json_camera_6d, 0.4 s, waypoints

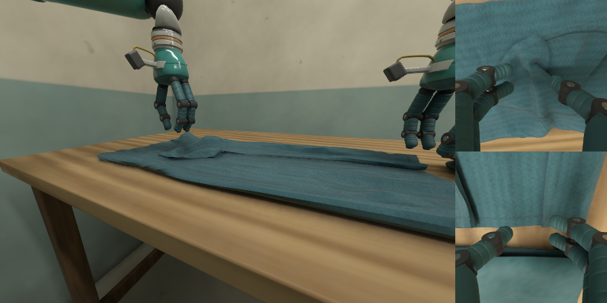R 345 -14 260, 0 97 26, 41 -23 88, 40, tips 0 -29 146, 12 28 147, -12 28 147. L -123 -64 358, 0 97 25, -79 -15 59, 40, tips 0 29 145, 12 -28 146, -12 -27 147. Base. Head 34 15. Camera 116, 0 -97 -26
{"right": {"position": [0.345, -0.014, 0.260], "rotation": [-0.912, -0.105, 0.397, 0.411, -0.233, 0.882], "gripper": 0.040, "thumb": [0.000, -0.029, 0.146], "index": [0.012, 0.028, 0.147], "middle": [-0.012, 0.028, 0.147]}, "left": {"position": [-0.123, -0.064, 0.358], "rotation": [-0.607, 0.202, -0.769, -0.795, -0.152, 0.587], "gripper": 0.040, "thumb": [0.000, 0.029, 0.145], "index": [0.012, -0.028, 0.146], "middle": [-0.012, -0.027, 0.147]}, "base": [0.000, 0.000, 0.000], "head": [0.602, 0.260]}

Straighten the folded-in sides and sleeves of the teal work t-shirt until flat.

{"right": {"position": [0.329, -0.054, 0.250], "rotation": [-0.912, -0.105, 0.397, 0.410, -0.232, 0.882], "gripper": 0.041, "thumb": [0.000, -0.030, 0.145], "index": [0.012, 0.028, 0.146], "middle": [-0.012, 0.028, 0.146]}, "left": {"position": [-0.129, -0.121, 0.362], "rotation": [-0.890, 0.115, -0.441, -0.456, -0.225, 0.861], "gripper": 0.041, "thumb": [0.000, 0.029, 0.145], "index": [0.012, -0.028, 0.146], "middle": [-0.012, -0.028, 0.146]}, "base": [0.000, 0.000, 0.000], "head": [0.601, 0.260]}
